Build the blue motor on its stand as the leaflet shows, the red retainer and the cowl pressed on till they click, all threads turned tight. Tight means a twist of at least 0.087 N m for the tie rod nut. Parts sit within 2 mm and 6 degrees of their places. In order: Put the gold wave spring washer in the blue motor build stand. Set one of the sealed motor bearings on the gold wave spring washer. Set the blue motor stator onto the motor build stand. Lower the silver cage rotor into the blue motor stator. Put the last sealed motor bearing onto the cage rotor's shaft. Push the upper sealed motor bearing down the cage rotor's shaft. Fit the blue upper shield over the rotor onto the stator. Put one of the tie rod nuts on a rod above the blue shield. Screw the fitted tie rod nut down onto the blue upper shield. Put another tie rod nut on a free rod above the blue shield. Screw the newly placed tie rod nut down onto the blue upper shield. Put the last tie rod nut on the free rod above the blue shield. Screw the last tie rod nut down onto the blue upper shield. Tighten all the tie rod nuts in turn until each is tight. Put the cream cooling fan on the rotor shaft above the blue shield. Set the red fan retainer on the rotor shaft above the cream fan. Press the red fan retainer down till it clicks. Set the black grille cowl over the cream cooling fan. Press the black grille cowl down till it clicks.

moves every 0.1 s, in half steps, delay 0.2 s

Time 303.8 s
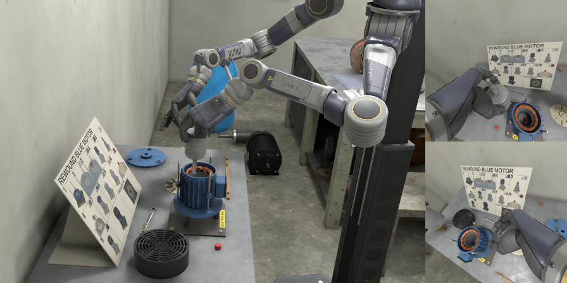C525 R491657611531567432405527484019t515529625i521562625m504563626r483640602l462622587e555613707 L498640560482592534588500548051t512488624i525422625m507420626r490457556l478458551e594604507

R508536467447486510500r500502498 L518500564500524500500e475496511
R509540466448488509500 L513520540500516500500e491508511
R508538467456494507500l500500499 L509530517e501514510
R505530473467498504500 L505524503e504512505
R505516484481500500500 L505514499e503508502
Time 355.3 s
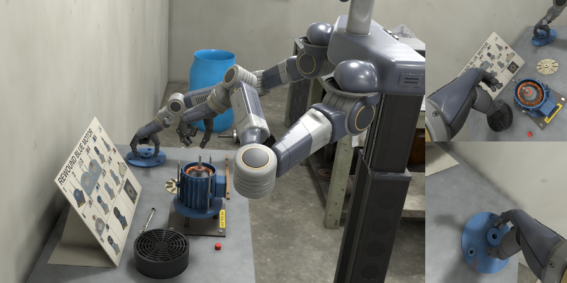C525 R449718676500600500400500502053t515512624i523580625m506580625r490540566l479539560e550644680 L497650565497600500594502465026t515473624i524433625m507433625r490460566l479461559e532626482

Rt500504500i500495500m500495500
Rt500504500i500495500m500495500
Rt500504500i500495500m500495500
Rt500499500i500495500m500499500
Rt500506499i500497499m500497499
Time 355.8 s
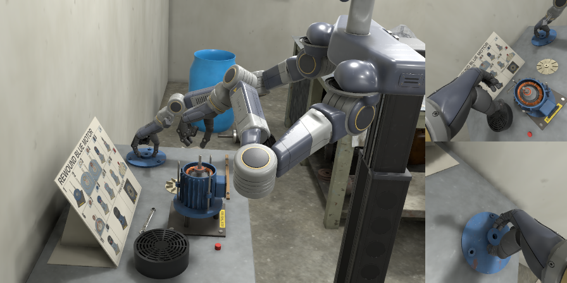C525 R449718676500600500400500502042t515517624i523574625m506574625r490540566l479539560e550644680 L498650565497600500594502465026t515473624i524433625m507433625r490460566l479461559e532626482

Rt501520496i499492498m500491497r500500497l500500498
Rt503533491i499487496m499486495l500500497
Rt503534489i498484496m499484494r500500497l501500497
Rt503534489i498483495m499483494r500500497l501501497
Ri498482495r500500497
R503494499500498500500t502530491i498484496m500484495r500500497l500500498 L500500496
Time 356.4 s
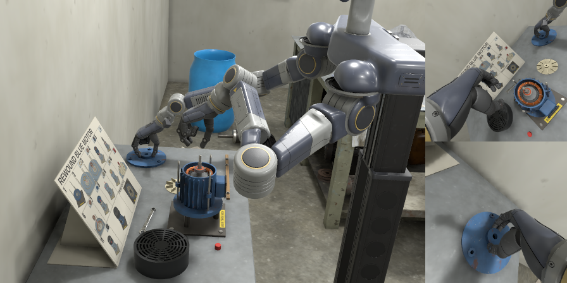C525 R449718676500600500400500502036t516521624i524571625m506572625r490540563l479539557e550644680 L498650565497600500594502465026t515473624i524433625m507433625r490460566l479461559e532626482

R505472496500496500500t501523494i499487497m500487496r500500497l500500498 L496498479500494500500
R506448490500492500500l500500498e507478520 L493494461500490500500
R512428468499480502500t502527492i499486496m500485495r500501497l500501498e511472528 L498492445500488500500
R523416446499466502500t502531491i498484496m500484494l500501498 L501494436500488500500
R529416431500460500500t503534489i498483495m500482493 L503492441
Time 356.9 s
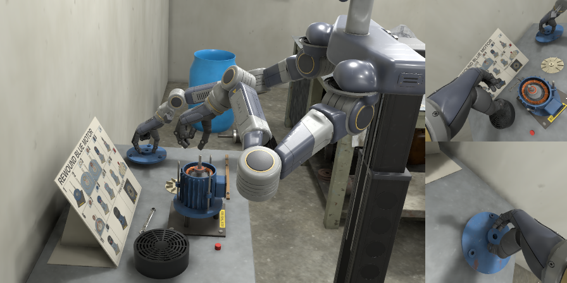C525 R449712675500600500400500496036t515520624i524571625m506572625r490540559l479540553e551642683 L496650560498600500595502470026t515473624i524433625m507433625r490460566l479461559e534626479

R531420425500460500500r499501498l500501499 L502490454e532500470
R531426421500462500500 L501494475e517496482
R530428422500462500500l500501499
R531430421498462499500r500502499
R534430420498462499500e485474502
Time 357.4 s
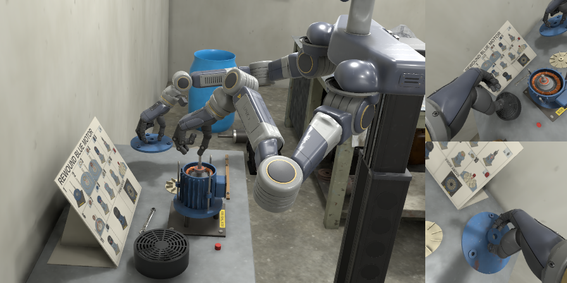C525 R456693658499600500407500464035t515520624i524570625m507572625r490542556l478541551e555636689 L496648548498600500596502474026t515473624i524433625m507433625r490460566l479461559e542627471

R535430418500460500500e481472500
R537432419500462500500e476474497
R539436419500464500500e475476495
R540438417500462500500e471476490
R543442416498462499500e469478486
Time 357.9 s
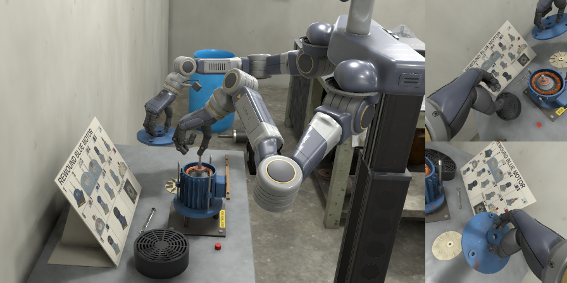C525 R466673634500600500428500431035t515520624i524570625m507572625r490543556l478542551e552630690 L496648548498600500596502474026t515473624i524433625m507433625r490460566l479461559e542627471

R545446417498464499500e466480482
R549450418500464500500e466482479
R553452415500462500500t505534488e463482476
R556460414498462499500e463482473
R557464416498464499500e464484471
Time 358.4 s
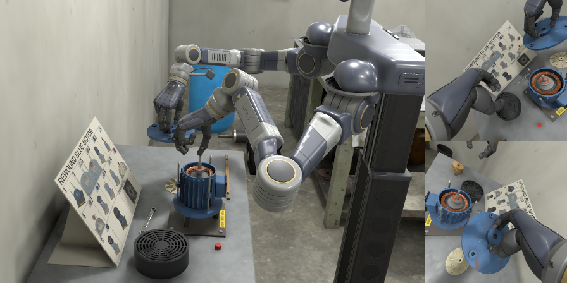C525 R478659611500600500457500410035t515520624i524570625m507572625r490543556l478542551e544624687 L496648548498600500596502474026t515473624i524433625m507433625r490460566l479461559e542627471

R562472416500464500500e462488466
R562480416500462500500e461492460
R562492420500464500500e463498457
R555504431500468500500e471508462
R538518455498478499500e483512474
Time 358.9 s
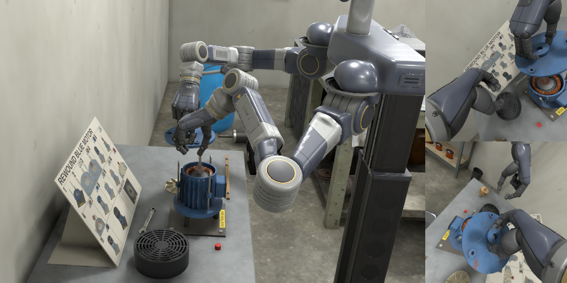C525 R494652588500600500492500400035t516521624i524570625m507572625r490543556l478542551e534620678 L496648548498600500596502474026t515473624i524433625m507433625r490460566l479461559e542627471

R521526480498490499500
R508520495500496500500
R502510501
hold
hold
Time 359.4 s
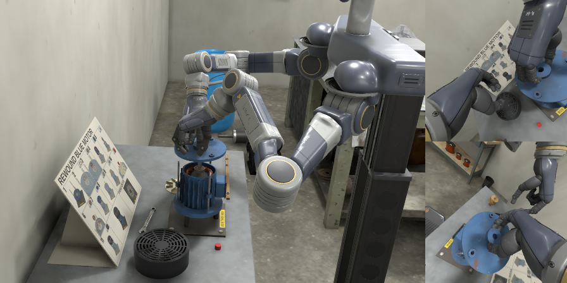C525 R501657579500600500506500400035t516521624i524570625m507572625r490543556l478542551e530622672 L496648548498600500596502474026t515473624i524433625m507433625r490460566l479461559e542627471

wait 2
R503496502
hold
R503498502
R503498502
hold
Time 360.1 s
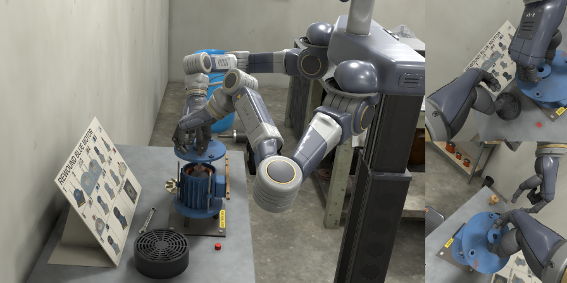C525 R501658579500600500506500400035t516521624i524570625m507572625r490543556l478542551e530623672 L496648548498600500596502474026t515473624i524433625m507433625r490460566l479461559e542627471

hold
R504512500499504502500
R505528499500508504500
R504534500500506504500
R504532500
R503518499499502502500
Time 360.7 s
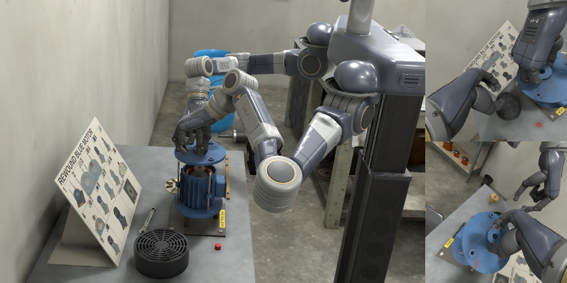C525 R501662579499600500503500400035t516521624i524570625m507572625r490543556l478542551e532625673 L496648548498600500596502474026t515473624i524433625m507433625r490460566l479461559e542627471

R502504501
hold
hold
hold
R503500499
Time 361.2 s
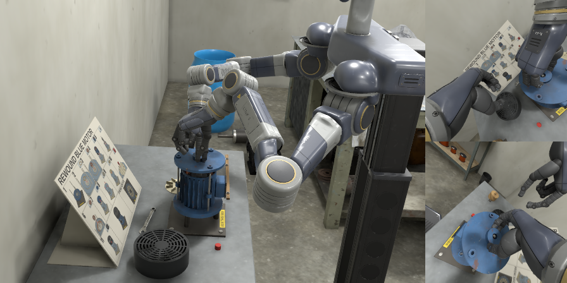C525 R501667579497600500501500400035t516521624i524570625m507572625r490543556l478542551e533628674 L496648548498600500596502474026t515473624i524433625m507433625r490460566l479461559e542627471

R503504499500498500500
R504506500
R504506500e500498500
R502506501
R502506501
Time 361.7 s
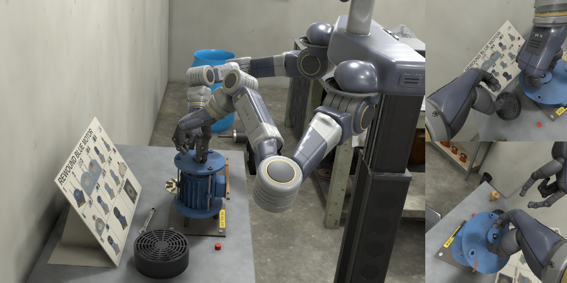C525 R501668579498600500502500400035t516521624i524570625m507572625r490543556l478542551e533629673 L496648548498600500596502474026t515473624i524433625m507433625r490460566l479461559e542627471

hold
hold
hold
R502502501
R502510501502500501500
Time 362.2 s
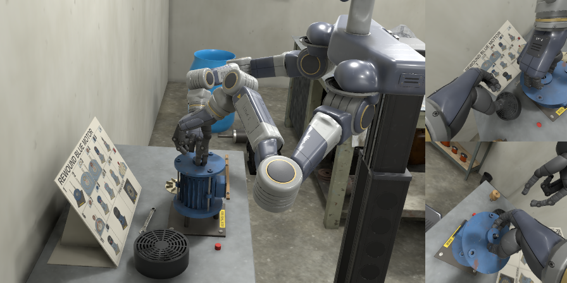C525 R501670579498600500502500400035t516521624i524570625m507572625r490543556l478542551e534629673 L496648548498600500596502474026t515473624i524433625m507433625r490460566l479461559e542626471

R502514501
R503512499
R503512499
R503510502
R502504501
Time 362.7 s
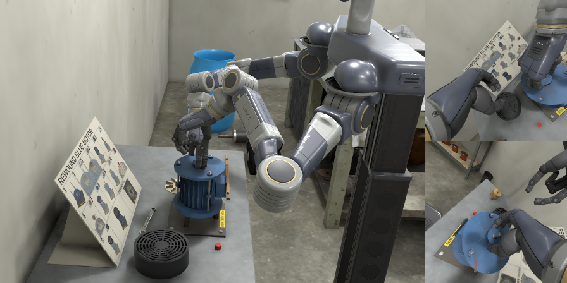C525 R501673579497600501502501400035t516521624i524570625m507572625r490543556l478542551e534631673 L496648548498600500596502474026t515473624i524433625m507433625r490460566l479461559e542626471

R502502501
hold
hold
R502496501t502534489i497483495
hold
hold
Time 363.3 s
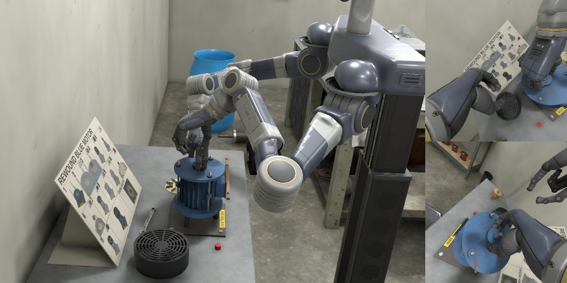C525 R501674579497600500502500400035t516520624i524570625m507571625r490543556l478542551e535632673 L496648548498600500596502474026t515473624i524433625m507433625r490460566l479461559e542627471

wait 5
R502498501t502524494i498488497m500488496
Rt500507499i499496499m500496499
Rt500499500i500501500m500501500
Rt500498500i500502500m500502500
Rt500497500i500503500m500503500
Rt500496500i500504500m500504500
Rt500491500i500512500m500511500r500499502l500499501
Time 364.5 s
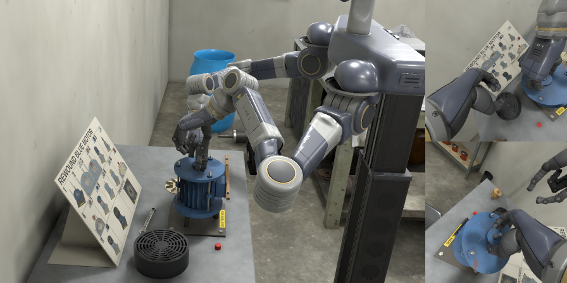C525 R501674579497600500502500400041t516517624i524573625m507574626r490543556l478542551e534631673 L496648548498600500596502474026t515473624i524433625m507433625r490460566l479461559e542626471

R504500500t500493500i500509500m500508500r500498506l501498505
Rr500498504l500498504
Rt499499500r500498507l501499506
R502496501l500499504
R502484501t500501500r500499505l501499504
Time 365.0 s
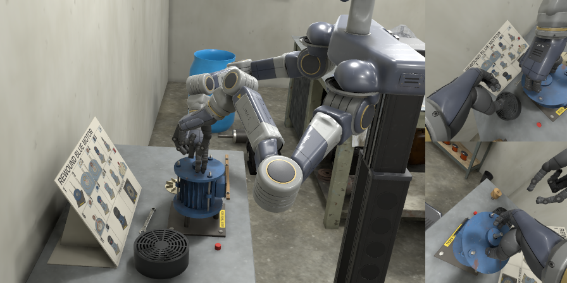C525 R501674579497600500502501400058t516509624i524583625m507583626r490541560l478540555e534631673 L496648548498600500596502474026t515473624i524433625m507433625r490460566l479461559e542627471

R502468501t500501500r500500502l500500502
R503452499
R503448499r500500501
R503466499
hold
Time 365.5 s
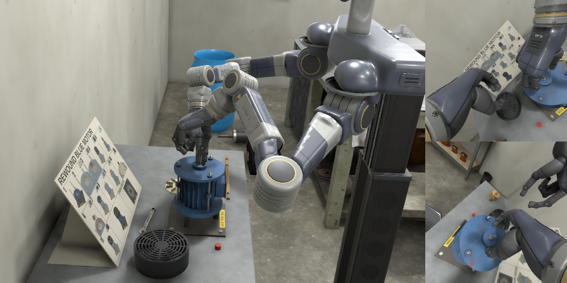C525 R501668579497600500502501400058t515510624i524583625m507583626r490540565l478539559e533629673 L496648548498600500596502474026t515473624i524433625m507433625r490460566l479461559e542627471

hold
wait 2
R502498501
R502492501e497486501 L503492499e500494500
R502480501e497474501 L503480499e500482500
R502468501e498468499 L502466501e500470500
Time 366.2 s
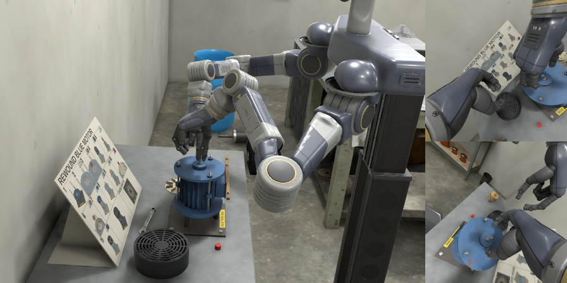C525 R501663579497600500502501400058t515510624i524583625m507583626r490540566l478539559e532627673 L496648548498600500596502474026t515473624i524433625m507433625r490460566l479461559e542626471

R503456502e499462497 L503456502e499460502
R504448500e498454499 L503448502e497454501
R503448499e497452498 L503446502e497452501
R502454501e497456498 L502454501e500456500
R502456501e498458499 L502456501e500458500
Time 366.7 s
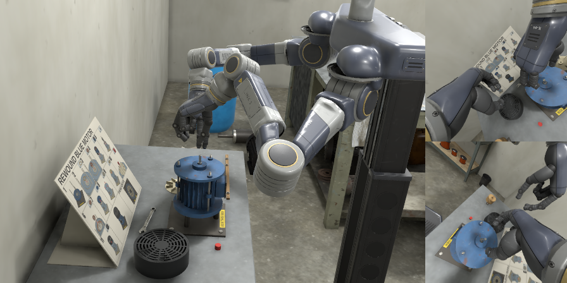C525 R502652579497600500502501400058t515510624i524583625m507583626r490540566l478539559e532617673 L496637548498600500596502474026t515473624i524433625m507433625r490460566l479461559e542617471

R502456501e498458499 L503456499e500458500
R503456499e499460497 L503456499e500460500
R503458499e499460497 L502458501e500460500
R504458500e498458499 L502458501e500458500
R503460502e498460499 L502460501e500460500
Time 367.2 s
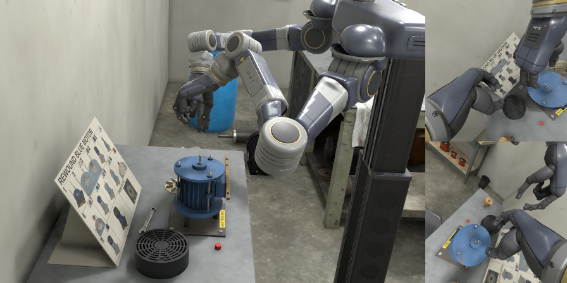C525 R501640579497600500502500400058t515510624i524583625m507583626r490540566l478539559e532605673 L496624548498600500596502474026t515473624i524433625m507433625r490460566l479461559e542605471

R502460501e498460499 L503460499e500462500
R502460501e499462497 L503460502e500464500
R502458501e499460497 L503458502e500460500
R502462501e501460498 L502460501e503460499
R503472499e501464498 L503470499e505466499
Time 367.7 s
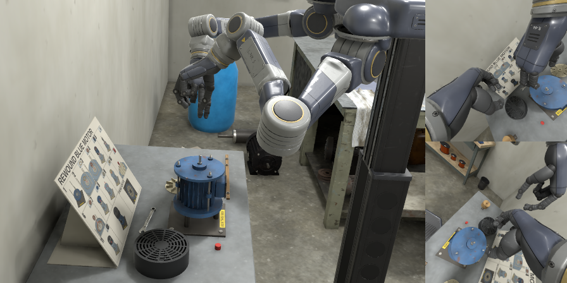C525 R501629579497600500502501400058t515510624i524583625m507583626r490540566l478539559e532594673 L496613548498600500596502474026t515473624i524433625m507433625r490460566l479461559e542594471

R504484500 L503484499e504480498
hold
R502498501
hold
hold
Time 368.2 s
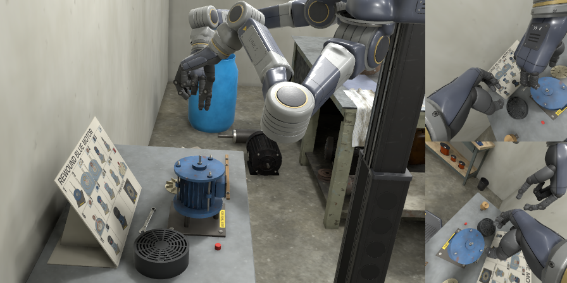C525 R502624579497600500502501400058t515510624i524583625m507583626r490540566l478539559e532586673 L496608548498600500596502474026t515473624i524433625m507433625r490460566l479461559e543587471

hold
B501501500
B505503500
B507504500
L498500499
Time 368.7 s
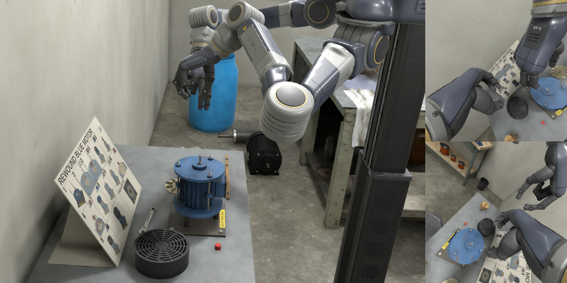C525 R501624579497600500502500400058t515510624i524583625m507583626r490540566l478539559e532586673 L496608548498600500596502474026t515473624i524433625m507433625r490460566l479461559e542587471

hold
hold
hold
hold
hold
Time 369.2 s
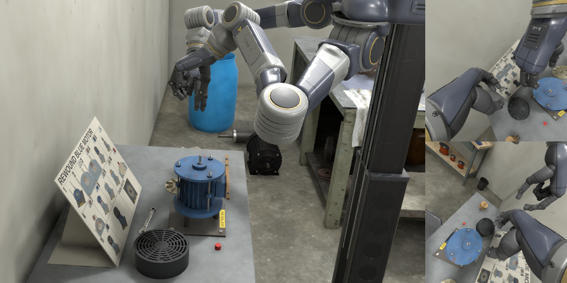C525 R499624578497600501502501400058t515510624i524583625m507583626r490540566l478539559e530586672 L494608547498600500596502474026t515473624i524433625m507433625r490460566l479461559e540587470

hold
hold
hold
hold
hold
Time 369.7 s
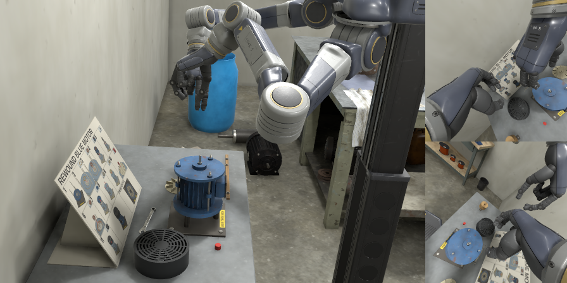C525 R499624578497600500502501400058t515510624i524583625m507583626r490540566l478539559e530586672 L494608547498600500596502474026t515473624i524433625m507433625r490460566l479461559e540587470

Rt500498500i499503501m499497499
Rt500492501i497510501m498480490
Rt500484500i494517500m499465471
Rt500481499i494518498m500466456
Rt500485498i494513498m502480464
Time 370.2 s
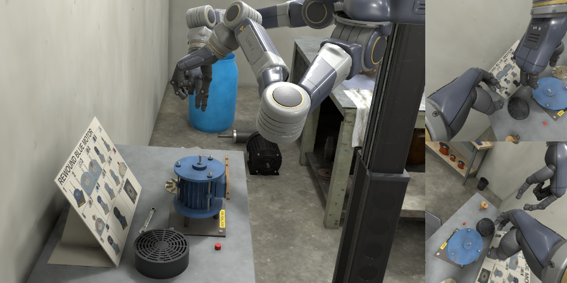C525 R500624578497600500502501400060t515505625i522590626m505571620r490540566l478539559e530586672 L494608547498600500596502474026t515473624i524433625m507433625r490460566l479461559e540587470

Rm501494480
Rm500498493
Rm500500495
hold
hold
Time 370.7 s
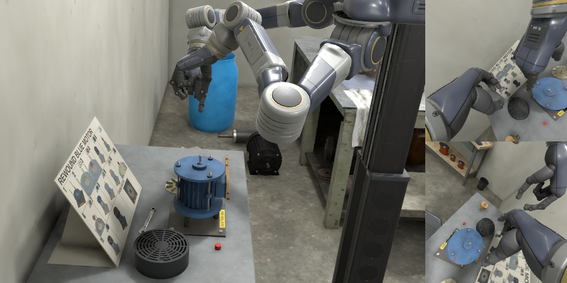C525 R500624578497600500502501400071t515488623i515605624m506543578r490540566l478539559e530586672 L494608547498600500596502474026t515473624i524433625m507433625r490460566l479461559e540587470

hold
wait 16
R502512520500514500500t500513501i500493501
R504524540500528500500t500517501i500488501
R508532553500542500500t500515501i500488501
R506536560500552500500t500513500i500493499
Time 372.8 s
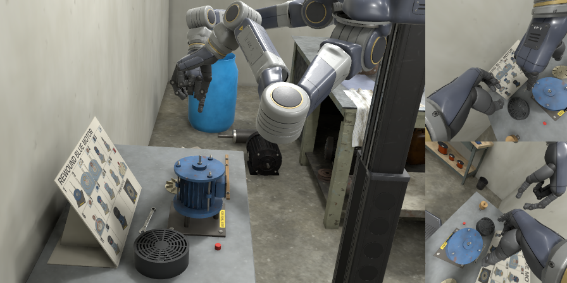C525 R499625580497600501498501400068t515490623i515603625m506543575r490540566l478539559e532587674 L494608547498600500596502474026t515473624i524433625m507433625r490460566l479461559e540587470

R505538561500558500500t500514500i500492499e563520547
R506536557500560500500t500513500i500489500e561518539
R503534553500560500500t500512500i500488500
R504532551500558500500t500509500i500488500 L501500498
R503532553500558500500t500508500i500488500
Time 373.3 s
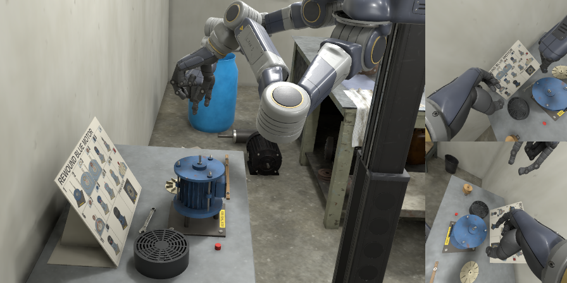C525 R500634594498600502456501410038t515512624i515587625m506543575r490540566l478539559e548593686 L494608547498600500596502474026t515473624i524433625m507433625r490460566l479461559e540587470

R505532554500560500500t500508500i500488500
R506532552500560500500t500500499i500497500
R506530552500560500500t501512497i502487497m500500498r500500498l501500499e545542492
R506530552501560498500t500503500i500496500m500501500r500501500l501500500e539540486
R506530552503560499500t500501501r500501500e536540482
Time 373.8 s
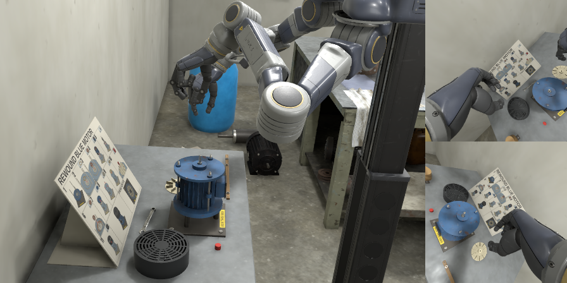C525 R501643609499600501415500448015t515526624i515569626m506543575r490540566l478539559e565605689 L494608547498600500596502474026t515473624i524433625m507433625r490460566l479461559e540587470

R508530553502560501500i499503501m500500501r500500501l500500501
R509532552500558500500t501511497i502488496m500500499r500500499l500500499
R510532553500558500500t500501500i500499500m500499500r500499500l500500501
R512532554502560501500t501508498i501492498m500500499r500500499l500500499
R512534554503560499500t499495502i498507502m500500501r500500501l500500501
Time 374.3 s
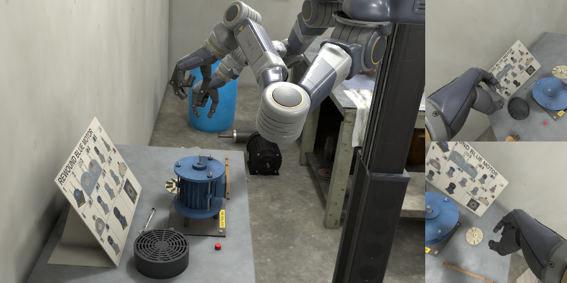C525 R502653625500600501400500508008t515530624i516563625m506544574r490540566l479539559e577616684 L494608547498600500596502474026t515473624i524433625m507433625r490460566l479461559e540587470

R513536552501560498500e516528470
R514536550500558500500
R516534551500558500500
R518536552500560500500t500499500
R519538553502560501500
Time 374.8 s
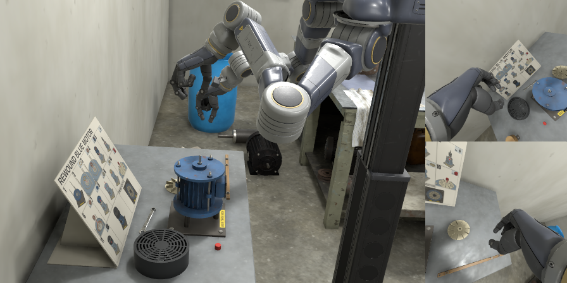C525 R505662639501600500420500561008t515530625i515564625m506544575r490540566l479539560e584624675 L494608547498600500596502474026t515473624i524433625m507433625r490460566l479461559e540587470

R520538552502558501500
R521540550500558500500e504522463
R523542551501560498500e501520463
R524544549501560498500e498518461
R527544549500558500500e497516463
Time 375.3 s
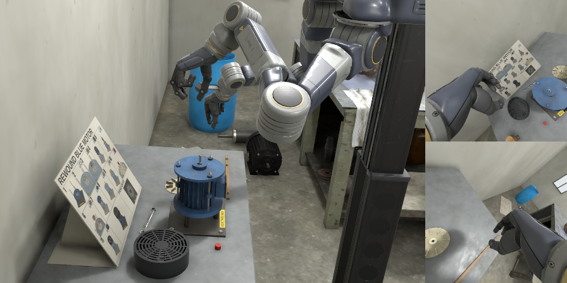C525 R509672652501600500460500592009t515530624i515564625m506544575r490540566l479539560e588631665 L494608547498600500596502474026t515473624i524433625m507433625r490460566l479461559e540587470

R528546547500558500500e495514469
R528546547502558501500e488510477
R531548546502560501500e483506485
R532550545500560500500e479502492
R531552542500558500500e477498500
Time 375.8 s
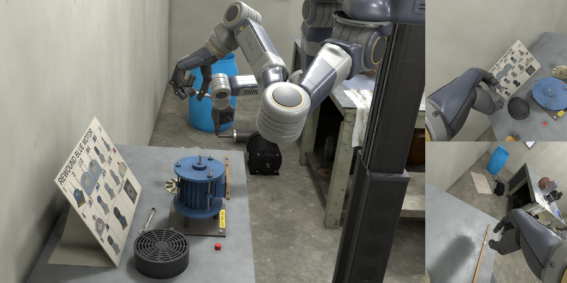C525 R517686667501600499522500598009t515530624i515564625m506544575r490540566l479539560e587636656 L494608547498600500596502474026t515473624i524433625m507433625r490460566l479461559e540587470

R530554539502558501500e473496507
R530554536502558501500e471494510
R526552530500556500500
R522548522500550500500
R513540513502532501500
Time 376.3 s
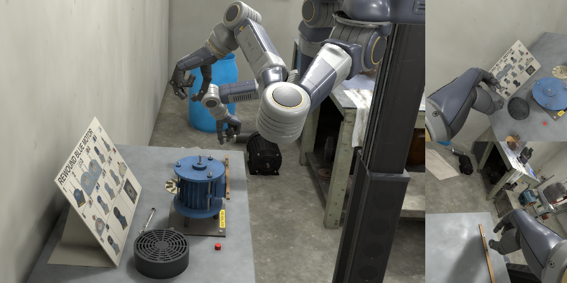C525 R525701679500600500571500570009t515530624i515564625m506544575r490540566l479539560e581635655 L494608547498600500596502474026t515473624i524433625m507433625r490460566l479461559e540587470

R507532504500516500500
R503522499500506500500
R501512498
hold
hold
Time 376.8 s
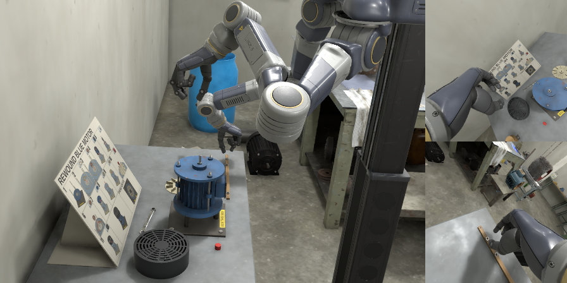C525 R527712682500600500588500548009t515530624i515564625m506544575r490540566l479539560e575634657 L494608547498600500596502474026t515473624i524433625m507433625r490460566l479461559e540587470

hold
R502514501500496500500
R502530501499494502500
R502532501499494502500
R503524499
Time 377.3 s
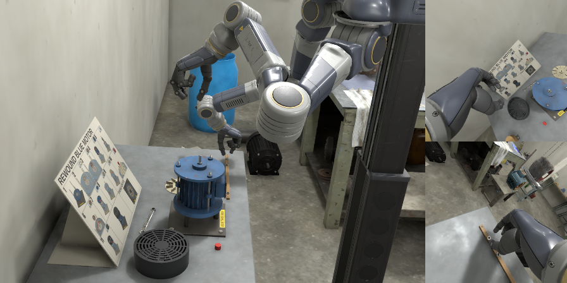C525 R527715682500600500587500550009t515530624i515564625m506544575r490540566l479539560e574634657 L494608547498600500596502474026t515473624i524433625m507433625r490460566l479461559e540587470

R503516499
R500510500
hold
hold
hold
